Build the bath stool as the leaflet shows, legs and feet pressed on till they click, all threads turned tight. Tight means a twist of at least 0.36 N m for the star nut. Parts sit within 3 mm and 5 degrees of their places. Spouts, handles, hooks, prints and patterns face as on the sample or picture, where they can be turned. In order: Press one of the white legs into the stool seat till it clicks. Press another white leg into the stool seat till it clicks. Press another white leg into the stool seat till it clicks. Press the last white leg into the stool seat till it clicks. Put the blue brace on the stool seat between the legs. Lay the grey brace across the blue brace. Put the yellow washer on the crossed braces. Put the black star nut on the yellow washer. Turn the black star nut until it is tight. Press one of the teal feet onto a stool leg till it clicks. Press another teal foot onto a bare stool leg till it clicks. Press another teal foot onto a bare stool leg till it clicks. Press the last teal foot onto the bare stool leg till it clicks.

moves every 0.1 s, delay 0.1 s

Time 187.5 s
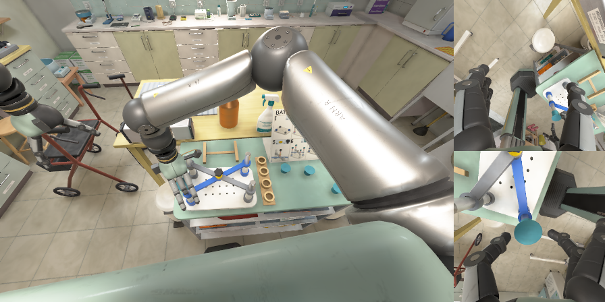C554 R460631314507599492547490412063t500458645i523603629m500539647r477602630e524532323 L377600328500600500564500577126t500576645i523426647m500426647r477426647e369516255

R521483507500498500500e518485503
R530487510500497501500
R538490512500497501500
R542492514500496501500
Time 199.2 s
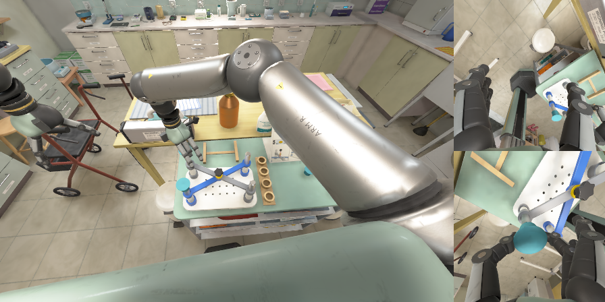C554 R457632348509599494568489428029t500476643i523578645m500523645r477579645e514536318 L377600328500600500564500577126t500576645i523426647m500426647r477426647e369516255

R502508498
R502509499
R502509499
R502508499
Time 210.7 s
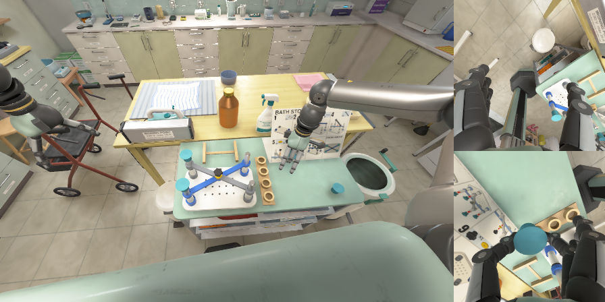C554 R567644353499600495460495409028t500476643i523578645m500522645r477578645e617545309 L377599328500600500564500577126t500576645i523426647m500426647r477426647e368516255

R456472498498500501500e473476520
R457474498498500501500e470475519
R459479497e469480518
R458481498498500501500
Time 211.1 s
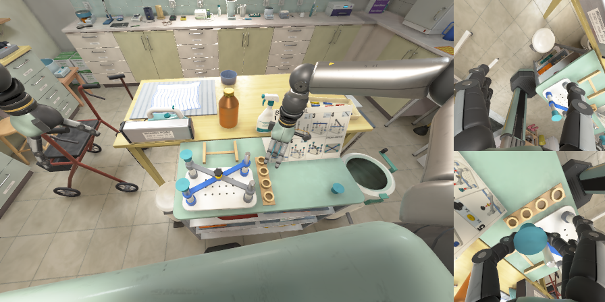C554 R550634352498600493460493409028t500476643i523578645m500522645r477577645e608537315 L377600328500600500564500577126t500576645i523426647m500426647r477426647e368516255

R459486498
R460491498498500501500
R463496498
R468500498499500501500
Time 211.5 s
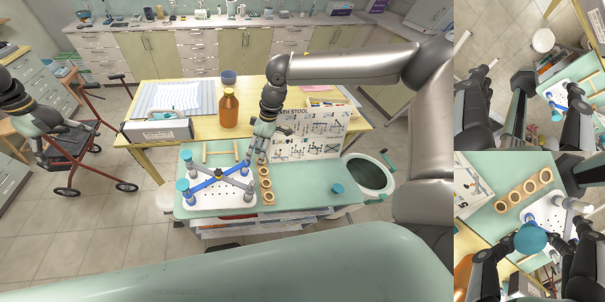C554 R532629352497599490460490409028t500476643i523578645m500522645r477577645e596534322 L377600328500600500564500577126t500576645i523426647m500426647r477426647e368516255

R477502498
R487504498
R495502499
hold
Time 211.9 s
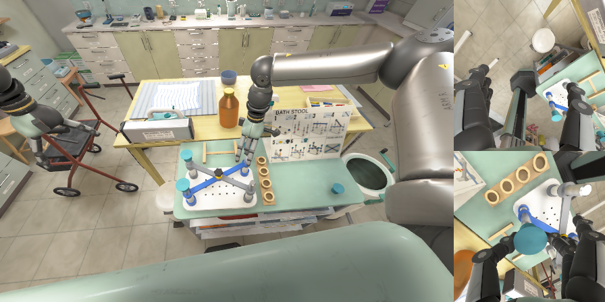C554 R523630351497599489460489409028t500476643i523578645m500522645r477577645e587535326 L377600328500600500564500577126t500576645i523426647m500426647r477426647e368516255

hold
hold
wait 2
R502500499
R503500499
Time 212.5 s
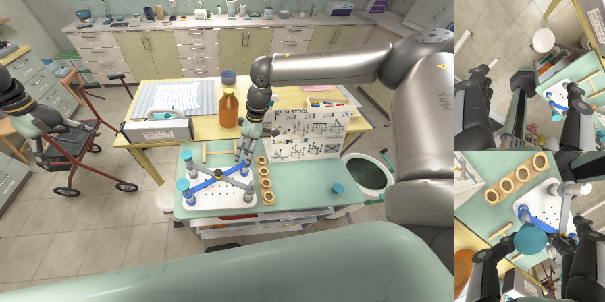C554 R523630351497599490460489409028t500476643i523578645m500522645r477577645e587535326 L377600328500600500564500577126t500576645i523426647m500426647r477426647e368516255

hold
hold
hold
R501502499
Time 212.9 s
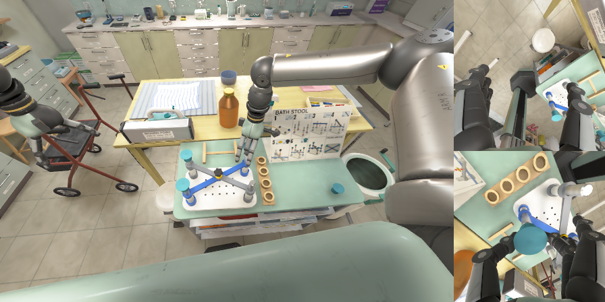C554 R524631351497599490460489409028t500476643i523578645m500522645r477577645e588535325 L377600328500600500564500577126t500576645i523426647m500426647r477426647e368516255

R501506499499500499500
R501508499
R501508499500500500500
R501508499e498502501
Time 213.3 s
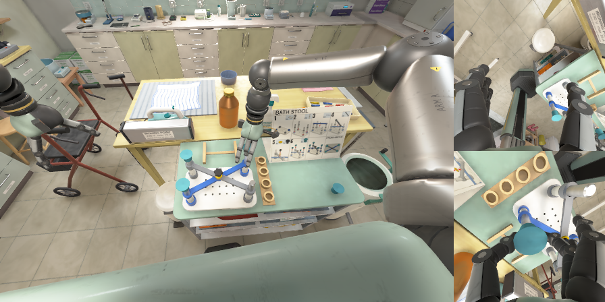C554 R524633351498599488460489409028t500476643i523578645m500522645r477577645e586536326 L377600328500600500564500577126t500576645i523426647m500426647r477426647e368516255

R502508499
R501508499
R501509499
R501509499
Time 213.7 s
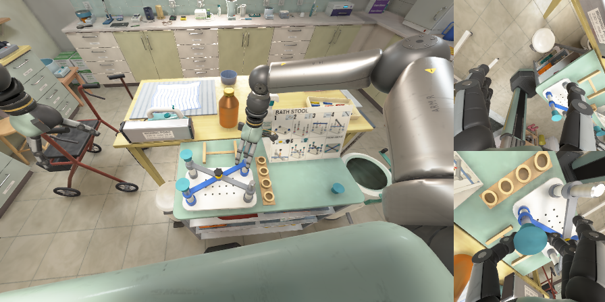C554 R524637351497599489460489409028t500476643i523578645m500522645r477577645e586538327 L377600328500600500564500577126t500576645i523426647m500426647r477426647e368516255

R501509499
R501510498
R501512498
R502515498
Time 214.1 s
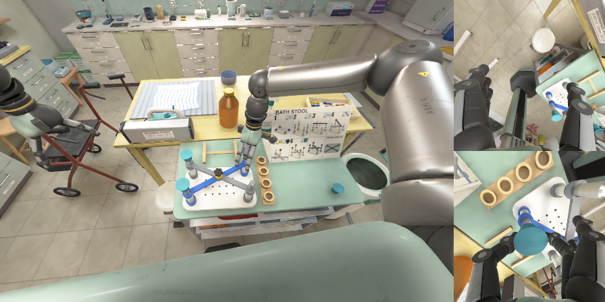C554 R524640352497599489460489409028t500477643i523578645m500522645r477577645e586539327 L377600328500600500564500577126t500576645i523426647m500426647r477426647e368516255

R502516498
R502515498
R502512498
R502504497
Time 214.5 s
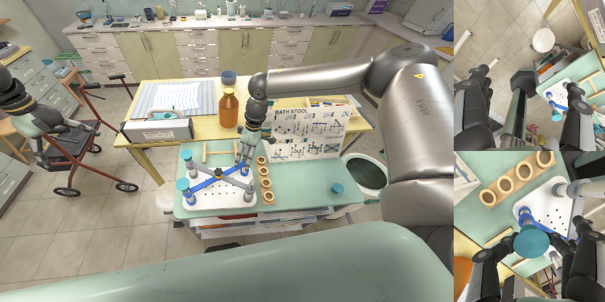C554 R524642353497599490460489409027t500478642i523578645m500523645r477577645e585541328 L377600329500600500564500577126t500576645i523426647m500426647r477426647e368516256

R502498497
R502496498
R502494498
hold
